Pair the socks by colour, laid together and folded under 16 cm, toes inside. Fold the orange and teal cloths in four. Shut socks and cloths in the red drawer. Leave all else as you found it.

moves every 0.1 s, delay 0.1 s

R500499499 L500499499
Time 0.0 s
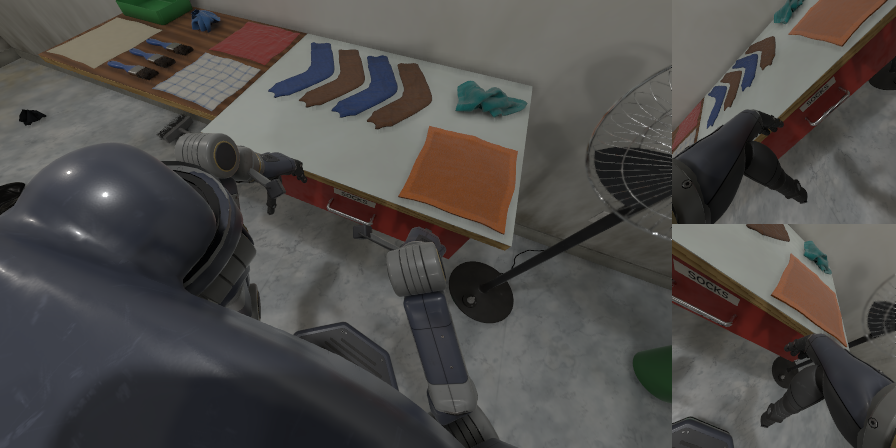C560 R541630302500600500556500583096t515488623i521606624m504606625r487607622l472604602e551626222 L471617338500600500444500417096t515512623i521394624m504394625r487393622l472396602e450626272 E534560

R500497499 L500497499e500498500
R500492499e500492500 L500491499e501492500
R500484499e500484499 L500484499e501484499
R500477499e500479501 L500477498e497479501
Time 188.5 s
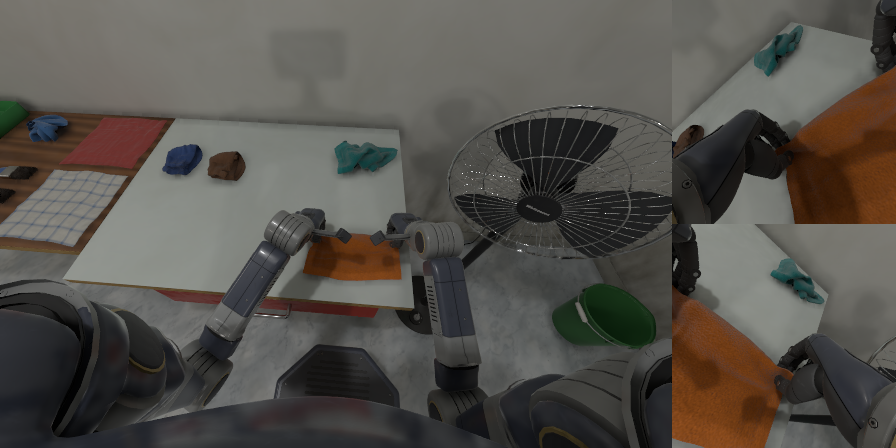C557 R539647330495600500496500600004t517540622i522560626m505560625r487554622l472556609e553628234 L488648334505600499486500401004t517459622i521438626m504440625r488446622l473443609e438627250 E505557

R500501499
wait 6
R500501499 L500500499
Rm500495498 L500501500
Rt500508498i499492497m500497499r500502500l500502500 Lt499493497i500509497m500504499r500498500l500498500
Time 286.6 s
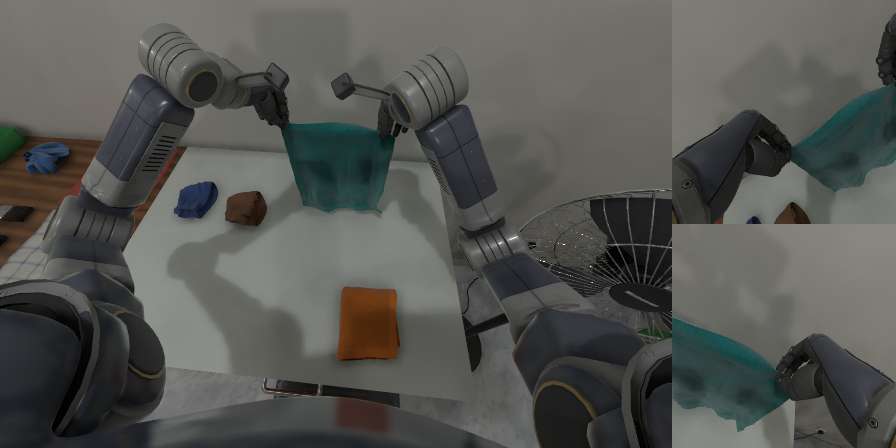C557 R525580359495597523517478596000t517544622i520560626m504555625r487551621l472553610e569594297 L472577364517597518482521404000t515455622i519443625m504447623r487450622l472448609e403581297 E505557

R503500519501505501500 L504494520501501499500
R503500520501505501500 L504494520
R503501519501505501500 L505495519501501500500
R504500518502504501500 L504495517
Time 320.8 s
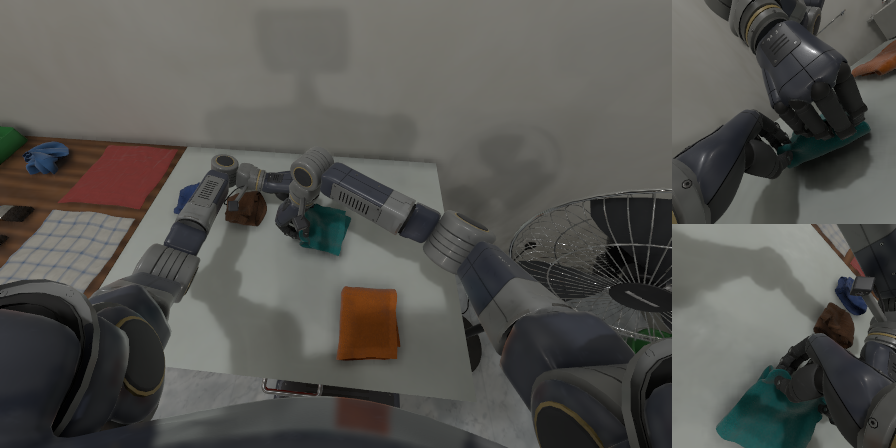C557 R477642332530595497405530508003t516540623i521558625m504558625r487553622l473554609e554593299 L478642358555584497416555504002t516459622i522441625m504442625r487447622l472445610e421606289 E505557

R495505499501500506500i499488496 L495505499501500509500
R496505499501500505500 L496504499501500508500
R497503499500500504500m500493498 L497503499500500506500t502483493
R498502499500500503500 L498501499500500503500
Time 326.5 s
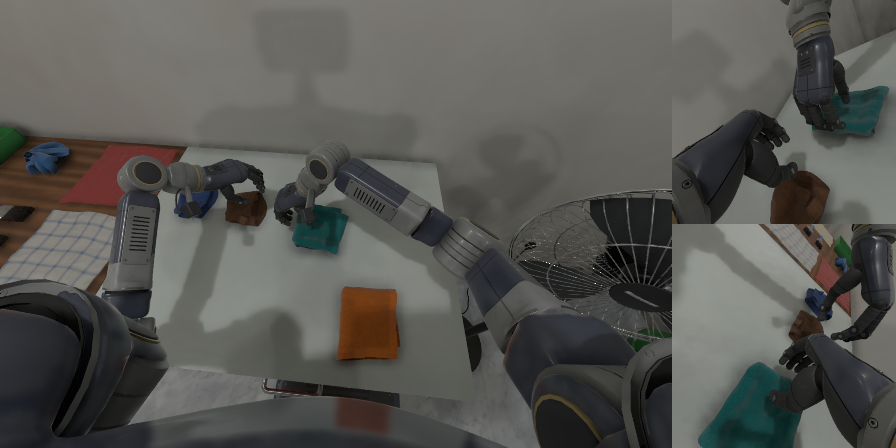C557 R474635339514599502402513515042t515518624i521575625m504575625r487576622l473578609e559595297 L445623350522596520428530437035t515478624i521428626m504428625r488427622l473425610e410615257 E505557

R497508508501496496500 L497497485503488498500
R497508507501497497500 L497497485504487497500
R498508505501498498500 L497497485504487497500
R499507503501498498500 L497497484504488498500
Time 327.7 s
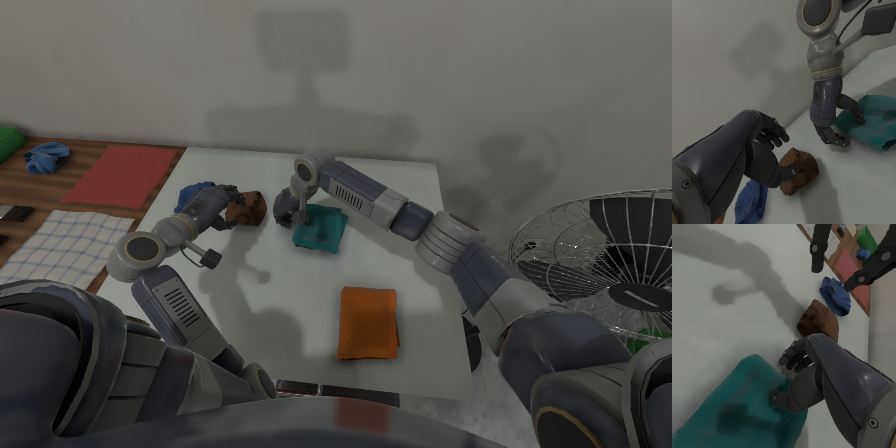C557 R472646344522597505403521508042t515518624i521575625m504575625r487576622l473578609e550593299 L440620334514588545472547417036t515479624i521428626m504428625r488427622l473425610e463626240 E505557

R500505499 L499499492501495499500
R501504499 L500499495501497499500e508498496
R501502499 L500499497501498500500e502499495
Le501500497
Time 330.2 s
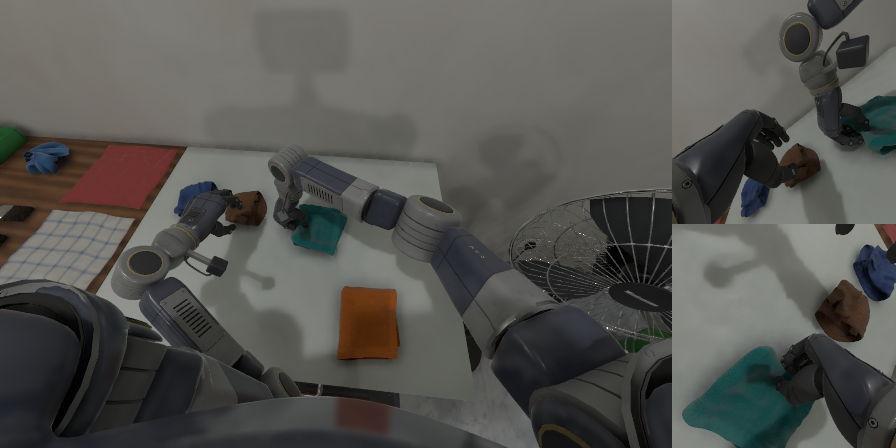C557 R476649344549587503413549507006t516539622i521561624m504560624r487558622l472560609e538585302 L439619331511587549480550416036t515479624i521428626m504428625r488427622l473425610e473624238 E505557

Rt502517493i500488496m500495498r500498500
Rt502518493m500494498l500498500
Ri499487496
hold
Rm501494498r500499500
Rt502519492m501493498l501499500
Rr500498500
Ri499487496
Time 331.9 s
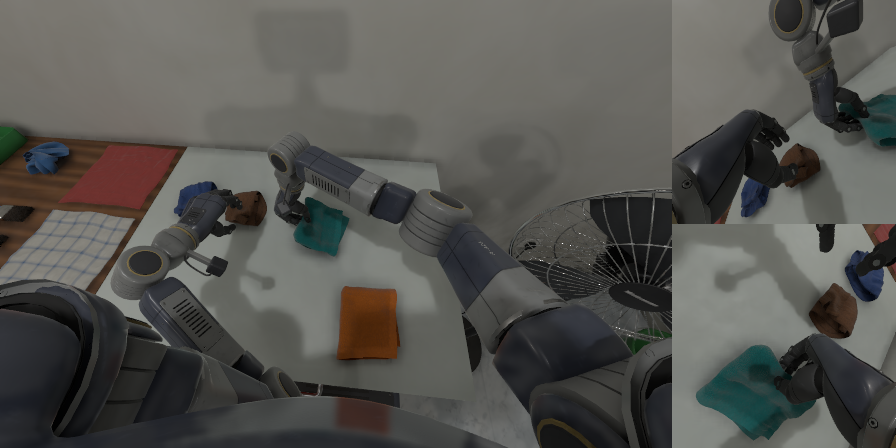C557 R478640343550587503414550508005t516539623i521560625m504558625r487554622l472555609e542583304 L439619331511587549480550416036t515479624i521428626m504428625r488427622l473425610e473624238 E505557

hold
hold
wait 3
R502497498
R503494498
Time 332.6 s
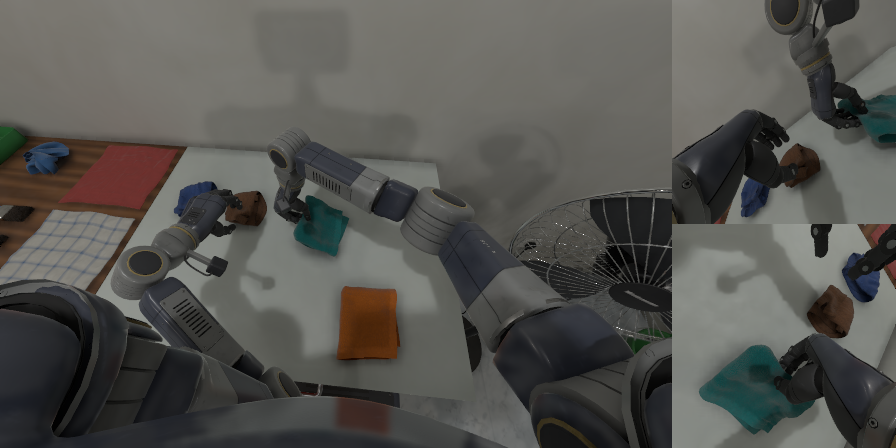C557 R479638343550586503414550507005t516539623i521560625m504558625r487554622l472555609e542583304 L439619331511587549480550416036t515479624i521428626m504428625r488427622l473425610e473624238 E505557

R504490498
R505487497e507494503
R507484497500500501500
R508482497
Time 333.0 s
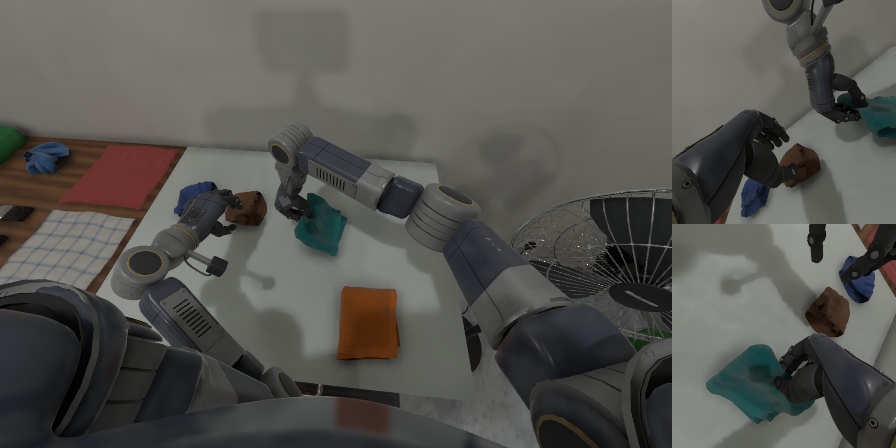C557 R480633343550587503413550508005t516539623i521560625m504558625r487554622l472555609e544582305 L439619331511587549480550416036t515479624i521428626m504428625r488427622l473425610e473624238 E505557

R508481496500500501500
R508481496500500501500
R509481495499500501500
R509482495500500501500
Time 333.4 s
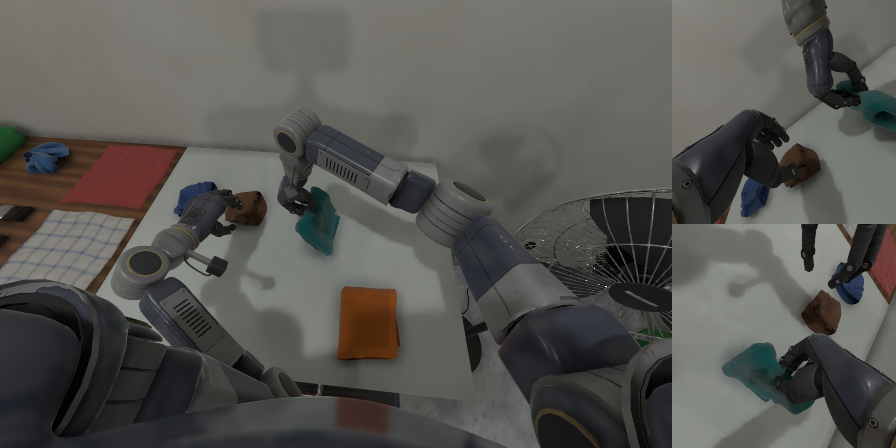C557 R484625341548588503413548507005t517539623i521560625m504558625r487554622l472555609e549580306 L439619331511587549480550416036t515479624i521428626m504428625r488427622l473425610e473624238 E505557

R508483495500500502500
R509484495
R509484494499501502500
R510483493499501503500
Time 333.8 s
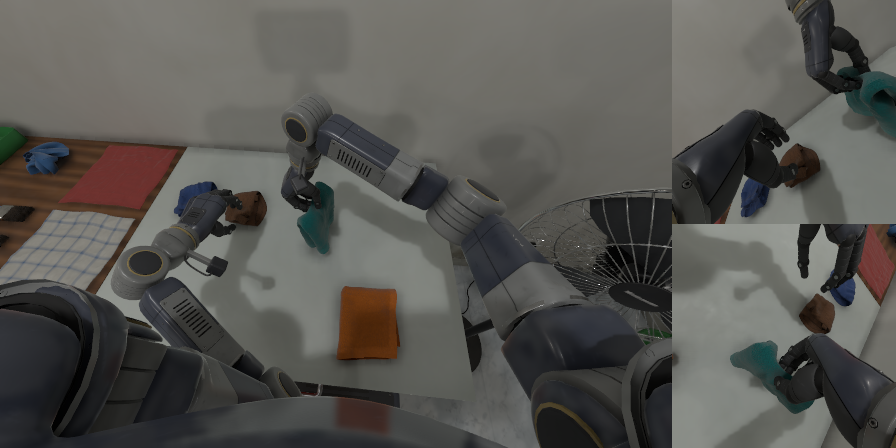C557 R487618340546589503411546507005t517539623i522560625m504558625r487554622l472555609e553579306 L439619331511587549480550416036t515479624i521428626m504428625r488427622l473425610e473624238 E505557

R510483492500500503500
R510484491499500503500e513498500
R510485491499501503500e513497500
R510486491499501503500
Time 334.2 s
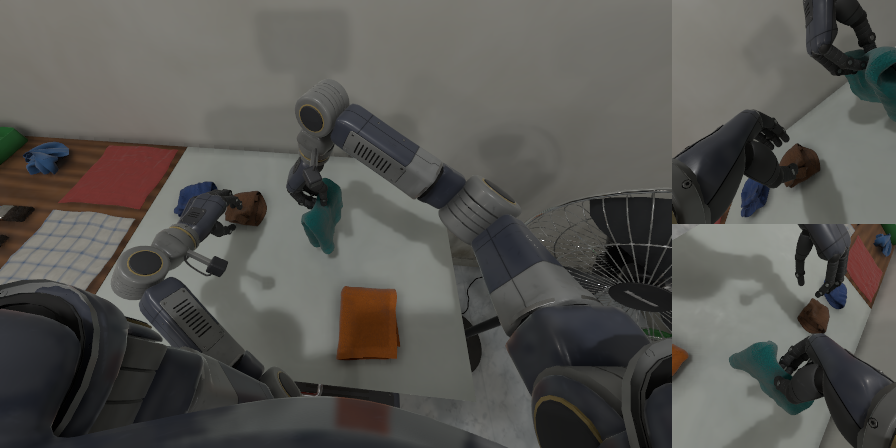C557 R491612336542591502409541508005t517539623i522560625m504559625r487554622l472555609e558579306 L439619331511587549480550416036t515479624i521428626m504428625r488427622l473425610e473624238 E505557

R509488491499500503500
R509491491499500503500
R509492491499501503500
R509493490499501503500i499485495
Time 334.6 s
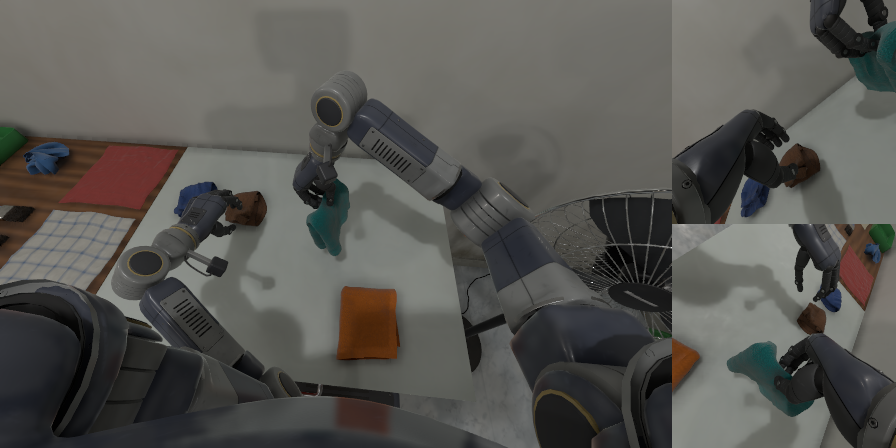C557 R495607333537593500407537508005t517540623i522560625m504559625r487554622l472555609e564580305 L439619331511587549480550416036t515479624i521428626m504428625r488427622l473425610e473624238 E505557

R508494489499500503500
R508495489499500503500
R509495488499501503500m500492497
R509496488499501504500
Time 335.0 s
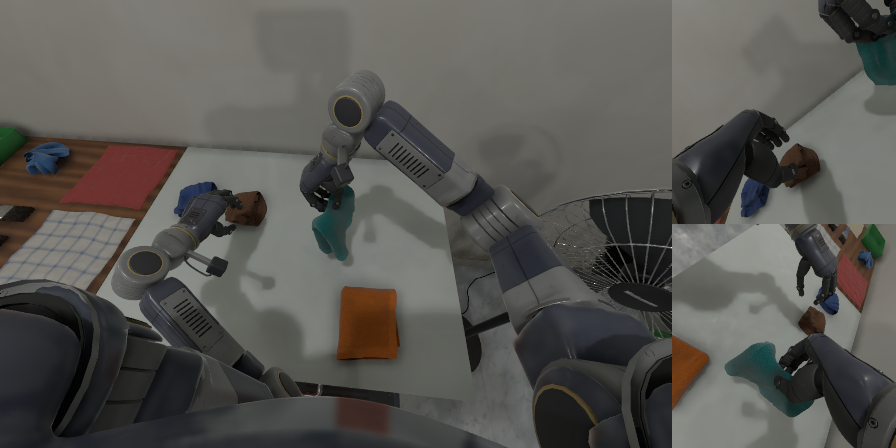C557 R498605329533595499406533508005t517539623i522560626m504559625r487554622l472555609e568582304 L439619331511587549480550416036t515479624i521428626m504428625r488427622l473425610e473624238 E505557

R507496489499500503500t501521491r500499499
R506496491500500502500
R504498493500500502500l500499500
R502499495i498484494
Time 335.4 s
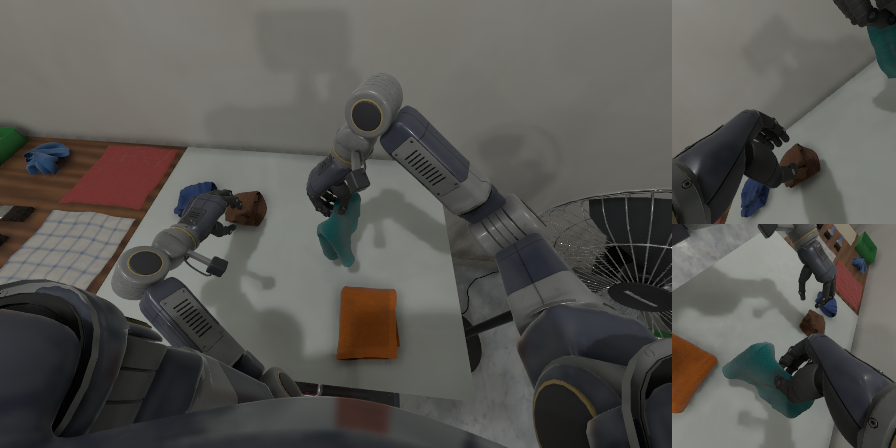C557 R501603325528596498405529508005t516540623i522560626m503559626r487553621l472555609e572585301 L439619331511587549480550416036t515479624i521428626m504428625r488427622l473425610e473624238 E505557

R501499497
hold
hold
hold
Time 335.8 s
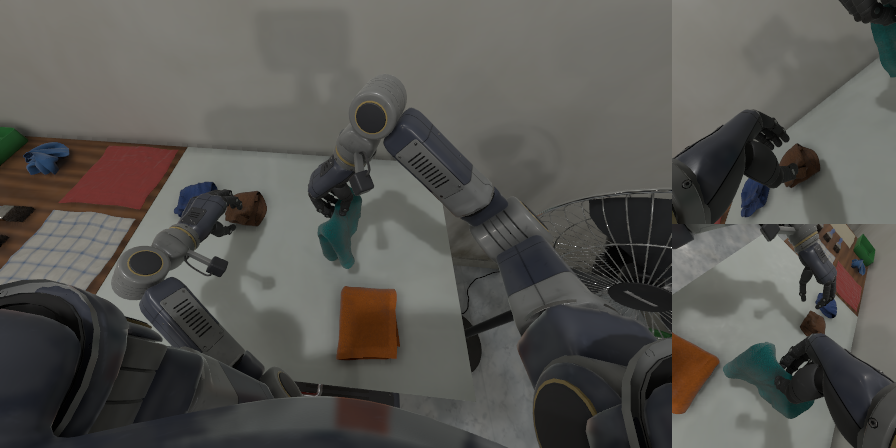C557 R501603324528596498404528508005t516540623i521560626m503559626r487553621l472554609e573586301 L439619331511587549480550416036t515479624i521428626m504428625r488427622l473425610e473624238 E505557

hold
hold
hold
hold
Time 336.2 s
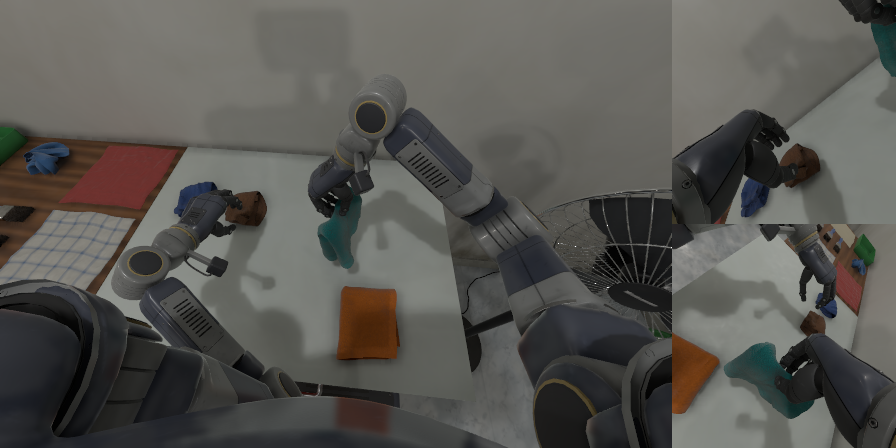C557 R501603324528596498404528508005t516540623i521560626m503559626r487553621l472554609e573586301 L439619331511587549480550416036t515479624i521428626m504428625r488427622l473425610e473624238 E505557

hold
hold
hold
hold
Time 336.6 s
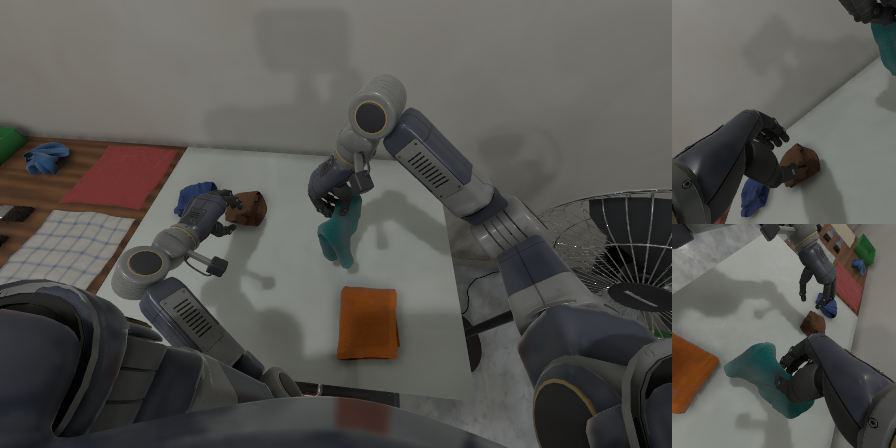C557 R501603324528596498404528508005t516540623i521560626m503559626r487553621l472554609e573586301 L439619331511587549480550416036t515479624i521428626m504428625r488427622l473425610e473624238 E505557

hold
hold
B498500500
B492499500
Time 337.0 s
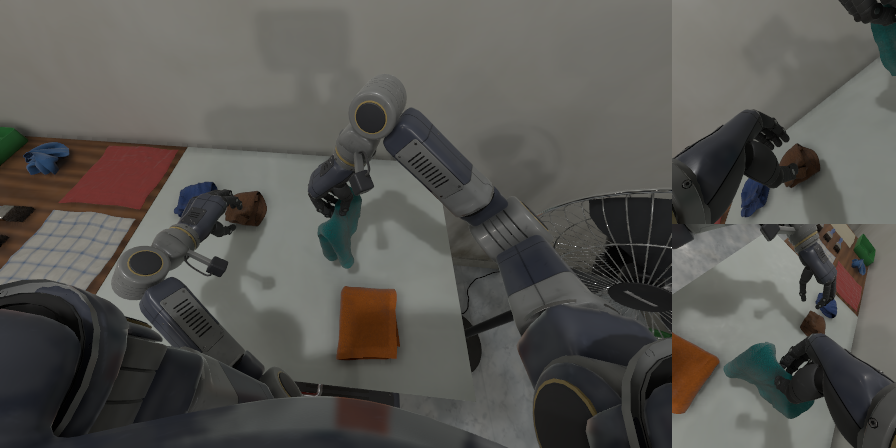C557 R501603324528596498404528508005t516540623i521560626m503559626r487553621l472554609e573586301 L439619331511587549480550416036t515479624i521428626m504428625r488427622l473425610e473624238 E505557

B482499500
B471498500
B461497500
B452497500
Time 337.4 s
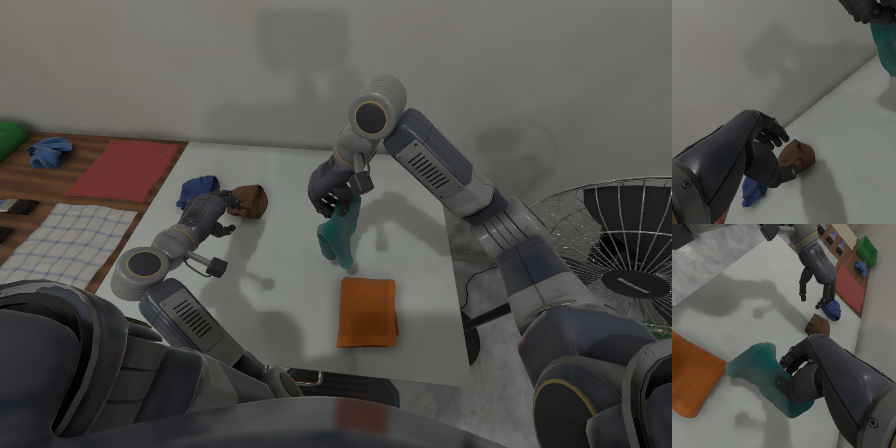C557 R501603323528596498404528508005t516540623i521560626m503558626r487553621l472554609e573586301 L439619330511587548480550415036t515479624i521428626m504428625r488427622l473425610e473624239 E505557

B446497500
B441496500
B437495500
B434495500
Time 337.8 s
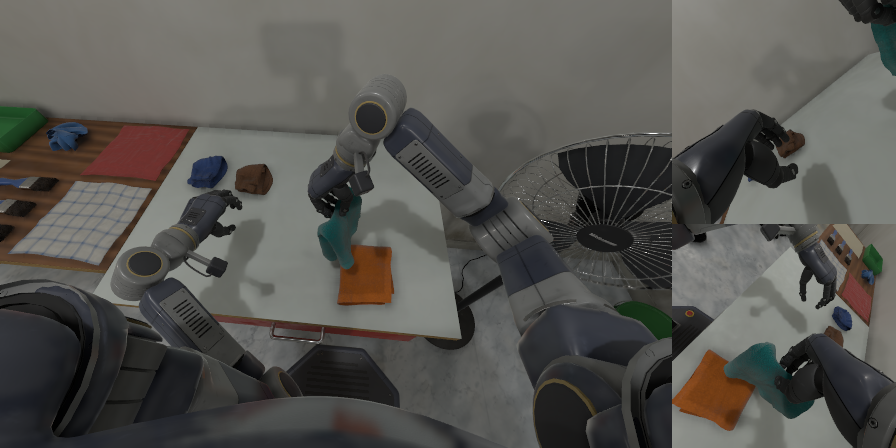C557 R501603323528596498404528508005t516540623i521560626m503558626r487553621l472554609e573586304 L439619331511587549480550416036t515479624i521428626m504428625r488427622l473425610e473624241 E505557

B433496500
B433496500
B435496500
B440496500
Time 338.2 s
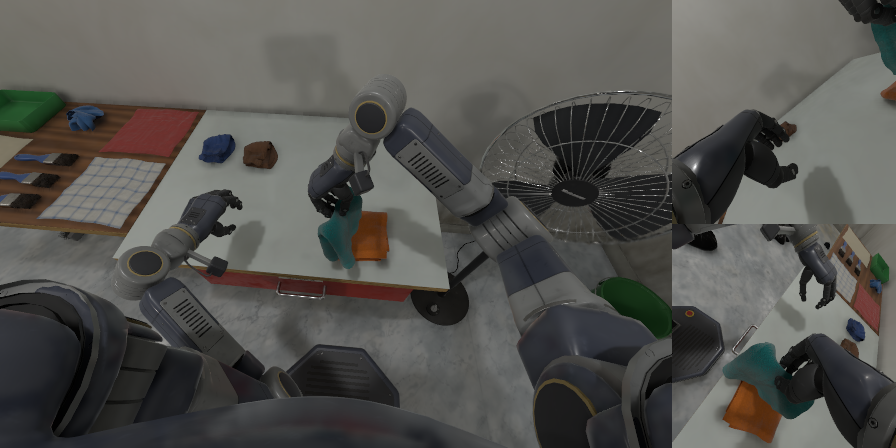C557 R501603324528596498404528508005t516540623i521560626m503559626r487553621l472554609e573586305 L439619331511587549480550416036t515479624i521428626m504428625r488427622l473425610e473624242 E505557

B446496500
B453496500
B460497500
B469498500
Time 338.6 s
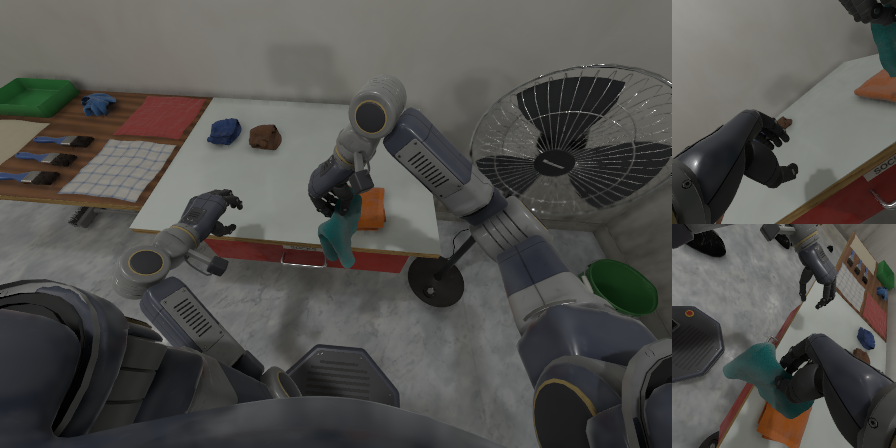C557 R501603324528596498404528508005t516540623i521560626m503559626r487553621l472554609e573586304 L439619332511587549480550416036t515479624i521428626m504428625r488427622l473425610e473624241 E505557

B479499500
B490500500
hold
hold
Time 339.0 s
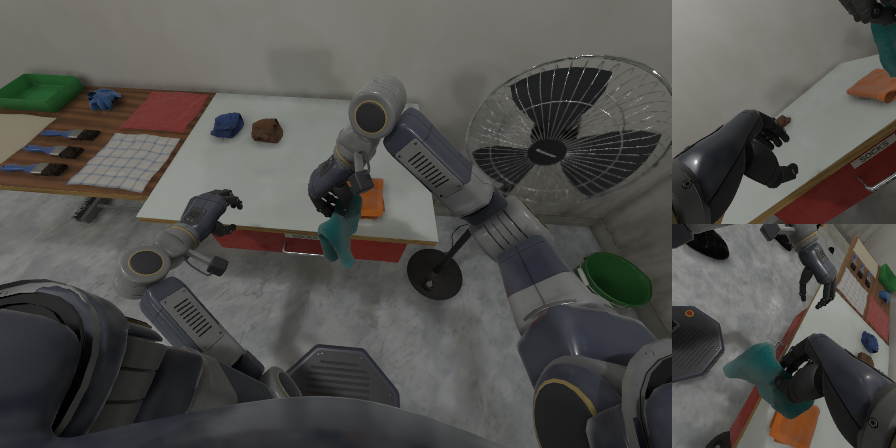C557 R501603324528596498404528508005t516540623i521560626m503559626r487553621l472554609e573586302 L439619332511587549480550416036t515479624i521428626m504428625r488427622l473425610e473624239 E505557

hold
hold
hold
hold
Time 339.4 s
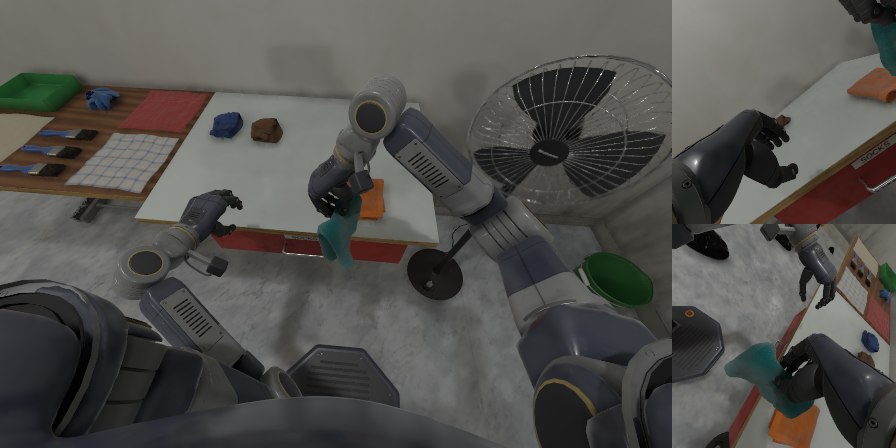C557 R501603324528596498404528508005t516540623i521560626m503558626r487553621l472554609e573586300 L439619331511587549480550416036t515479624i521428626m504428625r488427622l473425610e473624238 E505557

hold
hold
hold
hold
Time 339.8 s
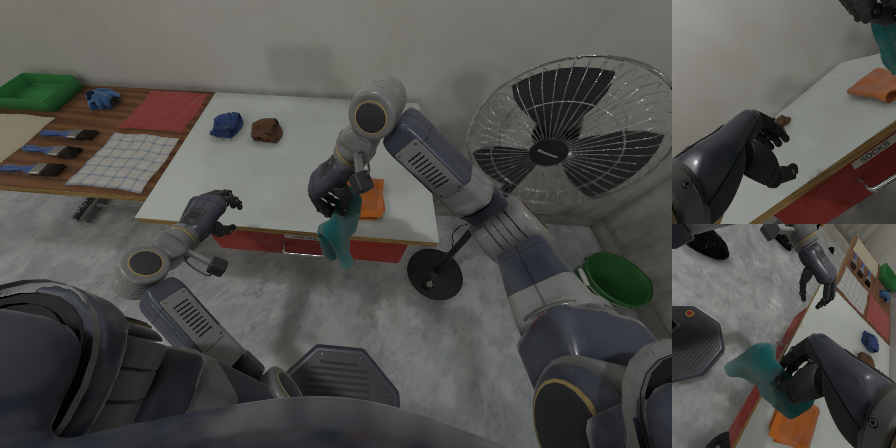C557 R501603324528596498404528508005t516540623i521560626m503558626r487553621l472554609e573586301 L439619331511587549480550416036t515479624i521428626m504428625r488427622l473425610e473624238 E505557

R500499498
hold
hold
hold
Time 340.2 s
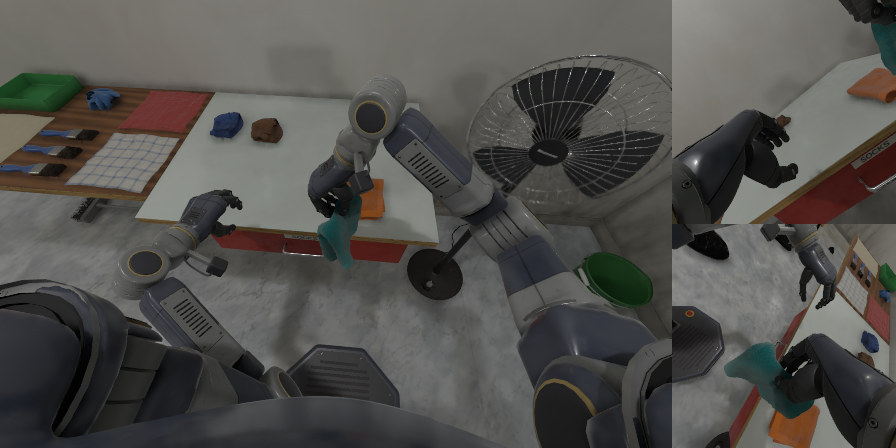C557 R501603324528596498404528508005t516540623i521560626m503558626r487553621l472554609e573586301 L439619331511587549480550416036t515479624i521428626m504428625r488427622l473425610e473624238 E505557

hold
hold
L501501498t500498500i500501500r500502500l500502500
L503503497501500500500t500494499i500504499m500501500
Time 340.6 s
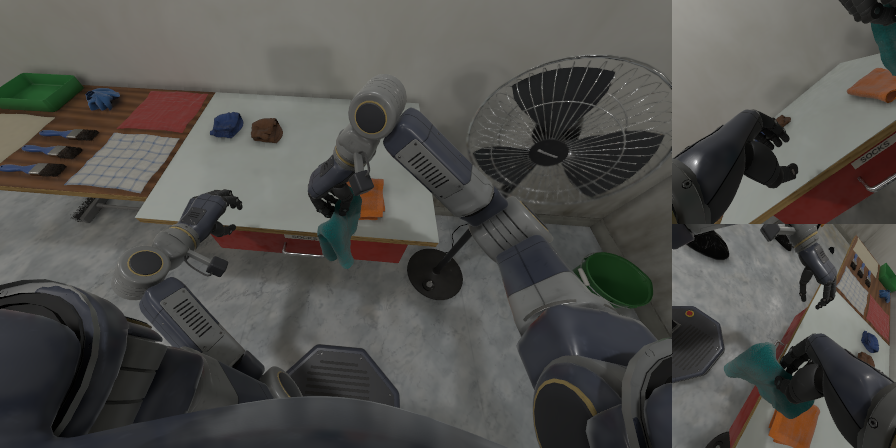C557 R501603324528596498404528508005t516540623i521560626m503558626r487553621l472554609e573586301 L439619331511587549480550416036t515479624i521428626m504428625r488427622l473425610e473624238 E505557

L506506496502499500500t500498500i500502500
L508509495502499499500t500494499i500504500m500502500
L510512494502499499500t500502500i500499500
L512515493503499499500
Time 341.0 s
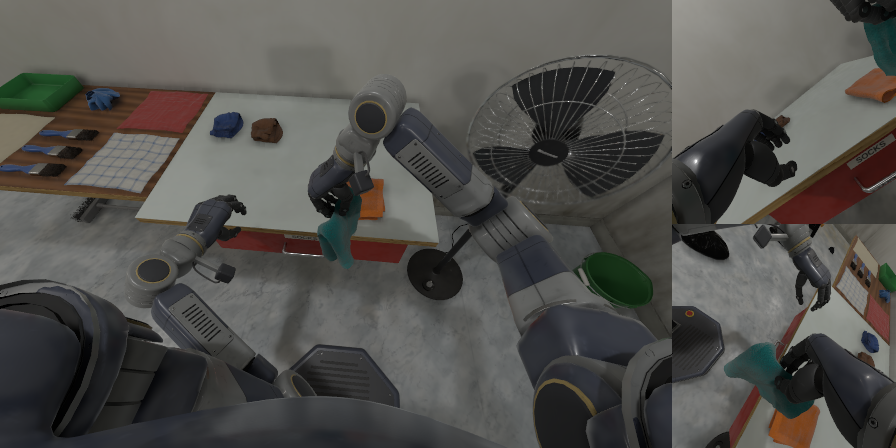C557 R501603324528596498404528508005t516540623i521560626m503558626r487553621l472554609e573586301 L441623330511585551481552417028t515474624i521432625m504429625r488429622l473427610e480621237 E505557

L513517493504498500500i500498500
L514518492504498500500
L515519492503498499500e526480493
L515520492503498499500e522480494
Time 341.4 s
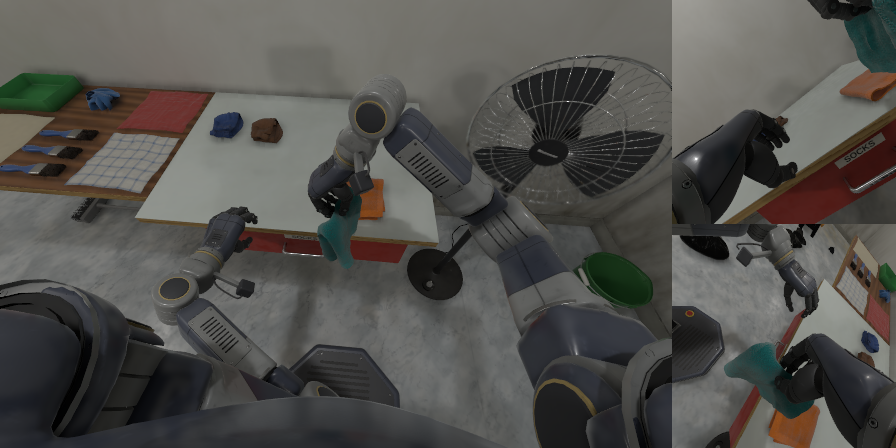C557 R501603324528596498404528508005t516540623i521560626m503558626r487553621l472554609e573586301 L447630327510582556484557419032t515477624i521430625m504430625r488429622l473427610e493613233 E505557

L515520492504499499500e518482493
L515520492504498499500
L514520493503498499500
L513519495503499499500
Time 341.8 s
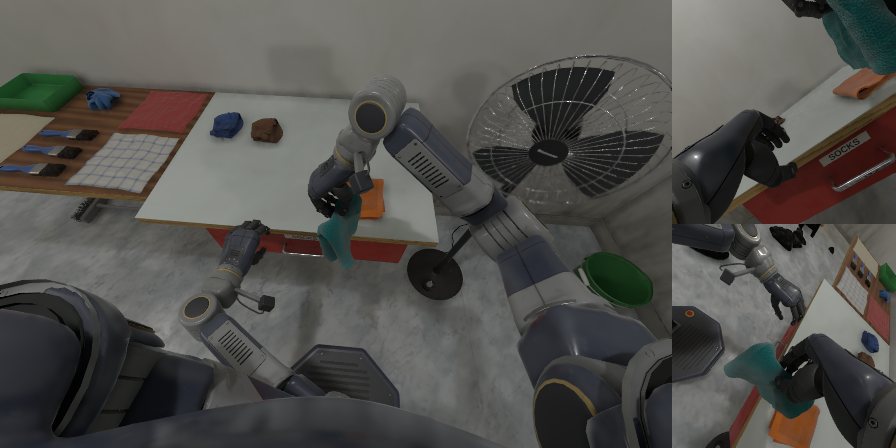C557 R501603324528596498404528508005t516540623i521560626m503558626r487553621l472554609e573586301 L454639324510579560487561422032t515477624i521430625m504430625r488429622l473427610e501604229 E505557

L513518496503499500500
L513518496503498500500
L514518496504498499500e507492501
L515519497504499499500e506494503
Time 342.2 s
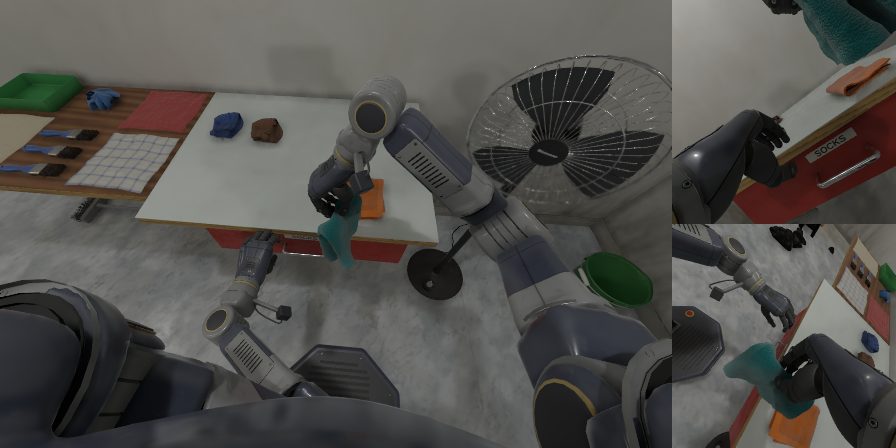C557 R501603324528596498404528508005t516540623i521560626m503558626r487553621l472554609e573586301 L459647323509576564489565425032t515477624i521430625m504430625r488429622l473427610e504600227 E505557

L516520498504499500500
L516521498504498500500
L516521499504498499500
L516521500503499499500
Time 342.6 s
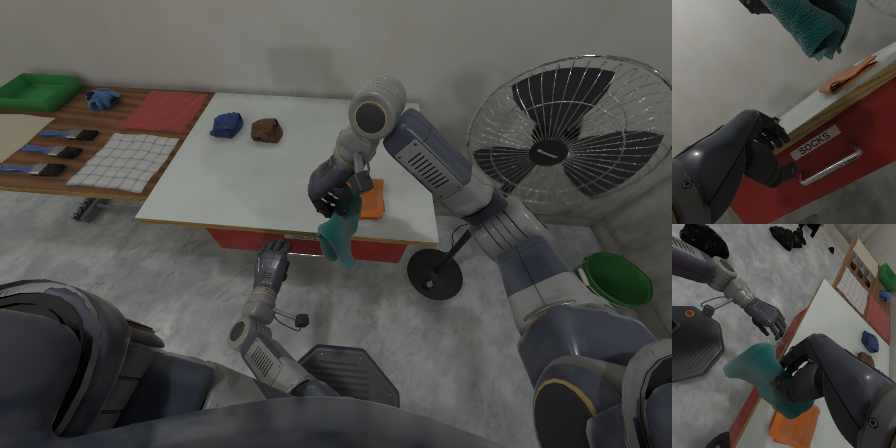C557 R501604324528596498404528508005t516540623i521560626m503558626r487553621l472554609e573586301 L466656323508572569492570429032t515477624i521430625m504430625r488429622l473427610e506598228 E505557

L514520500503499500500
L513519501503499500500
L512517502503499500500
L510516502502499500500
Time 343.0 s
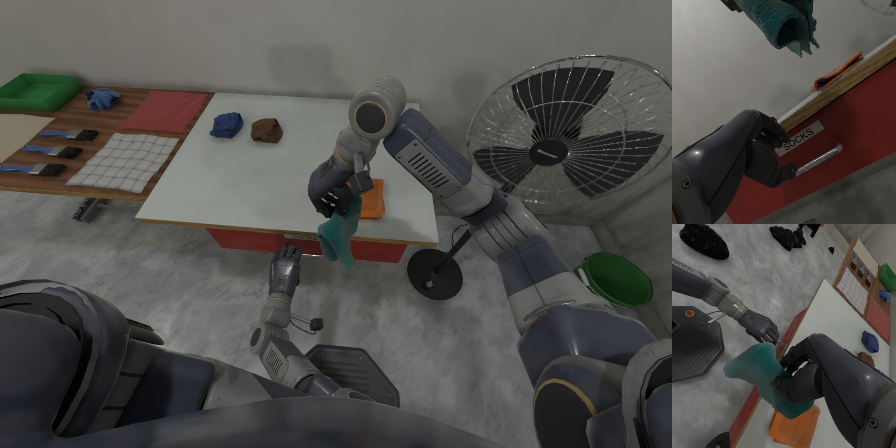C557 R501604324528596498404528508005t516540623i521560626m503558626r487553621l472554609e573586301 L473665324507568573493573432032t515477624i521430625m504430625r488429622l473427610e506599231 E505557

L507515503501499499500
L505513504
L503511506501500500500
L501509508
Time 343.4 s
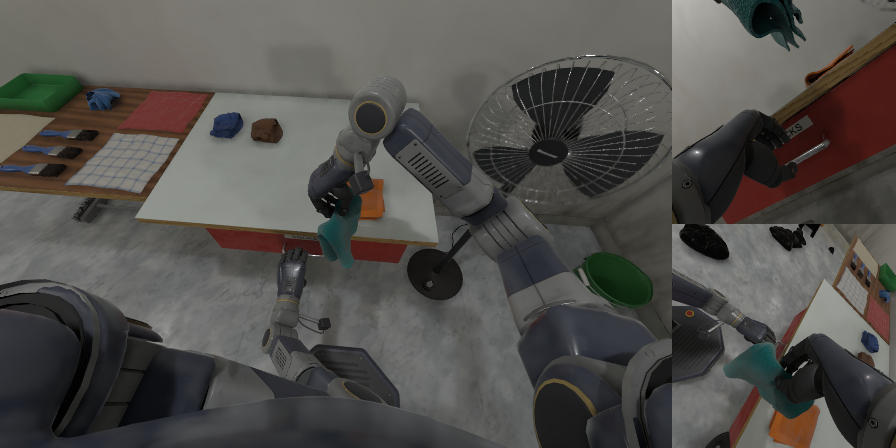C557 R501604324528596498404528508005t516540623i521560626m503558626r487553621l472554609e573586301 L476671325506567574495574433032t515477624i521430625m504430625r488429622l473427610e505602234 E505557

L500507508
L500505506
L500502503
hold
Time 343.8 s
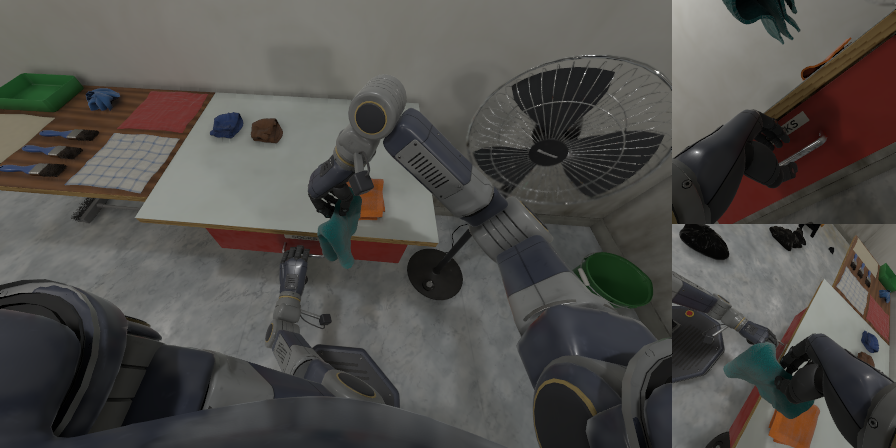C557 R501604324528596498404528508005t516540623i521560626m503558626r487553621l472554609e573586301 L476674329506567574494574434032t515477624i521430625m504430625r488429622l473427610e503604237 E505557

L500500499
hold
Lt500498500i500502500m500502500r500503500l500502500
L500501502t500496500m500501500
L500503504t500498500m500501500
L500505506t500495500i500503500m500501500
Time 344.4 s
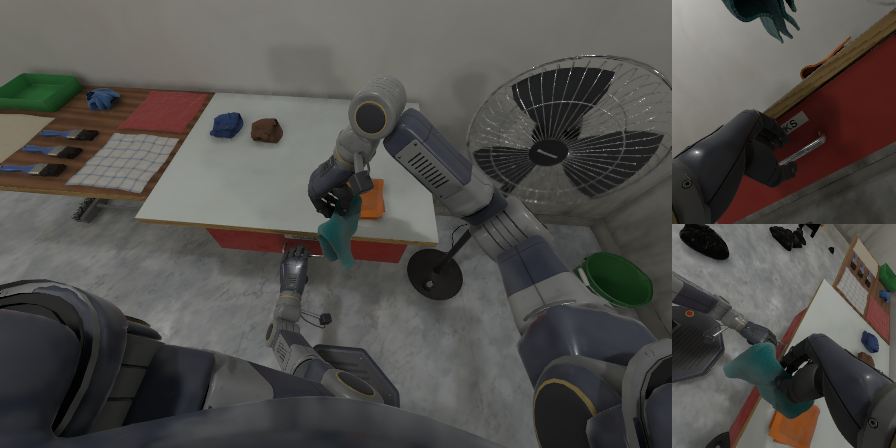C557 R501604324528596498404528508005t516540623i521560626m503558626r487553621l472554609e573586301 L476675329506567574494574433029t515475624i521431625m504431625r488431622l472428610e503605237 E505557

L500507508t500501500i500499500m501500500
L500508509i500499500m500501500
L501507508t500501500i501500500m500499500r500502500l500502500e494507503
L500505506t500495500i500503500m500501500e493507499
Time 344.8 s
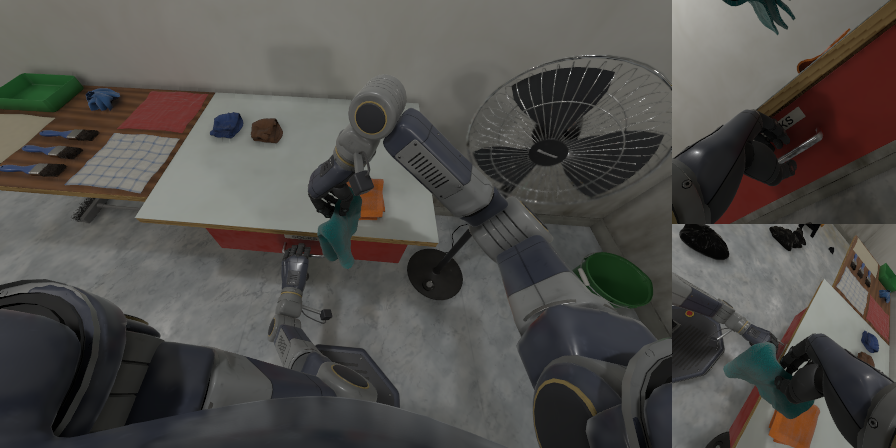C557 R501604324528596498404528508005t516540623i521560626m503558626r487553621l472554609e573586301 L476678333506567574494574433028t515474624i521431625m504432625r488431622l472429610e501607240 E505557

L501504505t500498500i500502500m500502500e493506498
L500504504t500495499i500503499e493505498
L500504504t500502500i500501500e494505499
Li500499500e496503500
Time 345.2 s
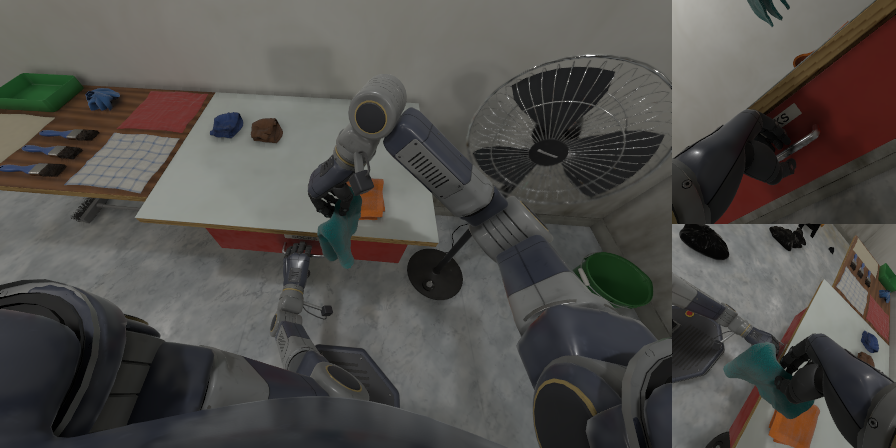C557 R501603324528596498404528508005t516540623i521560626m503559626r487553621l472554609e573586301 L476680336506567574494574433022t515471624i521434625m504433625r488433622l472431610e498610239 E505557

L500501501i500499501
hold
L500500500
Lt500497500i500503499m500503500r500503500l500503500
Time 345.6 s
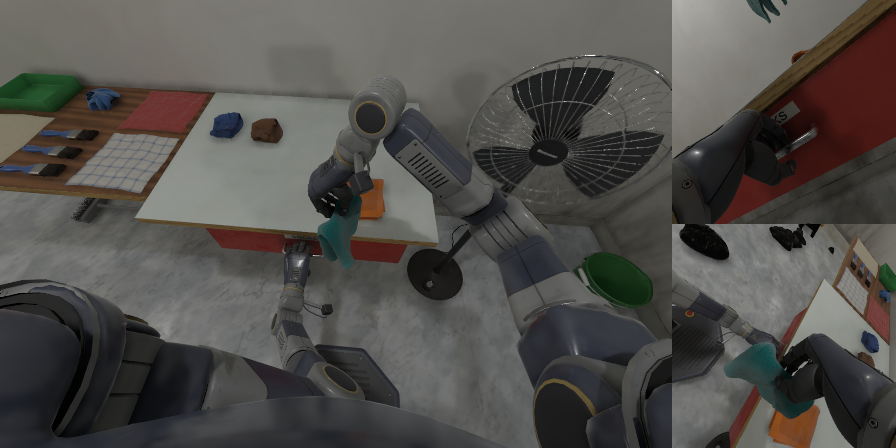C557 R501604324528596498404528508005t516540623i521560626m503558626r487553621l472554609e573586301 L477681337506567574494574433024t515473624i521434626m504434625r488433622l472431610e496611239 E505557

Lt500495499i500504499m500501500
Lt500498500i500502500m500502500
Lt500495499i500503500
Lt501488497i499506498m500504499
Lt500500501i500501500m500501500
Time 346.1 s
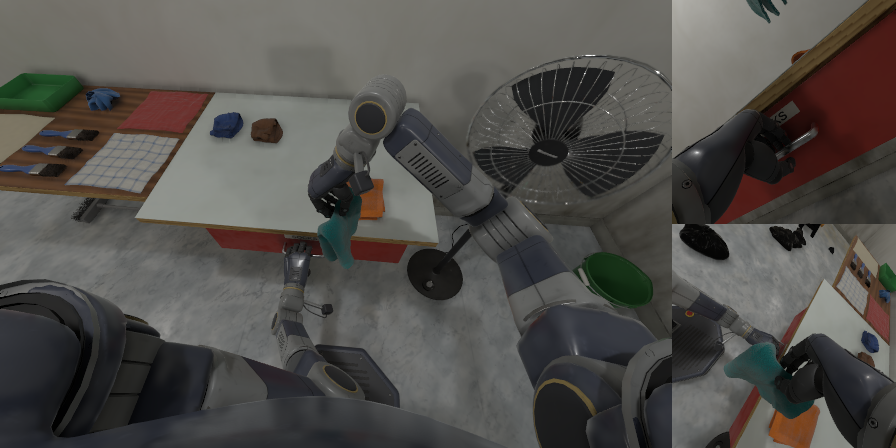C557 R501604324528596498404528508005t516540623i521560626m503558626r487553621l472554609e573586301 L477681337506567574494574433015t515467623i521438625m504436625r488436622l472433610e496611239 E505557

Lt500497499i500503499m500502499r500503500l500504500
Lt500503501i500498501m500500501
Lt501492498i500503499m500503500
Lt499503502i500499501m500502501
